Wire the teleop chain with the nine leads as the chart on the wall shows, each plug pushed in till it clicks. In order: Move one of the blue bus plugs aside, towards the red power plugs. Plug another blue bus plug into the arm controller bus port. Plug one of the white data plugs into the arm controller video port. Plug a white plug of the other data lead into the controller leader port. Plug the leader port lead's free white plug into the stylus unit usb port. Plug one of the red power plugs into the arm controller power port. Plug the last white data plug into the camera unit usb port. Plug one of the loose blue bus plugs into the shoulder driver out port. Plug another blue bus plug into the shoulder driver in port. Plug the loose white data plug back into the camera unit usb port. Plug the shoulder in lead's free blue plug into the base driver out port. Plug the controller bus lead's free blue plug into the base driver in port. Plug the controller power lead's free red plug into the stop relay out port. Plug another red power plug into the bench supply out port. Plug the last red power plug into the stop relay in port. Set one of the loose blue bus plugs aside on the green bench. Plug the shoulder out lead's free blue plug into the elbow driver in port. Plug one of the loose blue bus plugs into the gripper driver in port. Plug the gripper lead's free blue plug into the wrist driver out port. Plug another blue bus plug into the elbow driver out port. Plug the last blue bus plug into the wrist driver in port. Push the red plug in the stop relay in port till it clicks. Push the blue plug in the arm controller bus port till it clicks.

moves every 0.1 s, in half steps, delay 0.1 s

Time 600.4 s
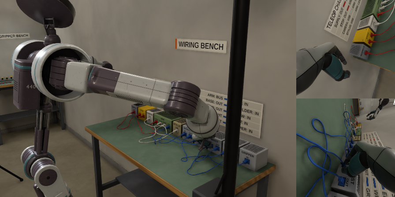C516 R579672615555571543440498580001t522543653i524573655m509556579e527568487 L443635794498592539400500495014t521466653i523417655m509446593e320561723

hold
Rt501517494i503483494
Rt501514496i502487496
hold
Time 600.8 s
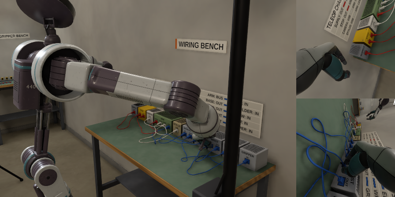C516 R579672615555571543440498580001t522543653i524573655m509556579e527568488 L443635794498592539400500495014t521466653i523417655m509446593e320561723

R504502502t501515495i503485495
R505502504t501518494i503481493
R506502506t502521492i504478491
R509502506t502524491i504475490
